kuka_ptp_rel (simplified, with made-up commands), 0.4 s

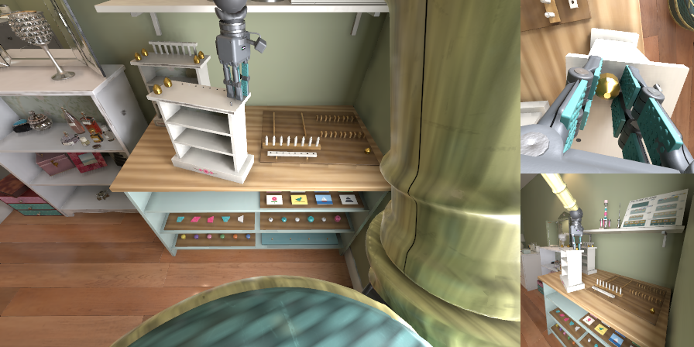R joints 159 -5 -5 102 7 -58 137, 710 -227 328, -1 0 -100, -60 80 0, 22. Torso joints 516. Base. Camera 123 -33 614, 63 -29 -73, -42 -91 0

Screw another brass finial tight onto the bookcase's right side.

PTP_REL {A1 -0.79, A2 -5.28, A3 -4.76, A4 0.02, A5 7.52, A6 -1.18, A7 17.48}
GRIP(16.3)
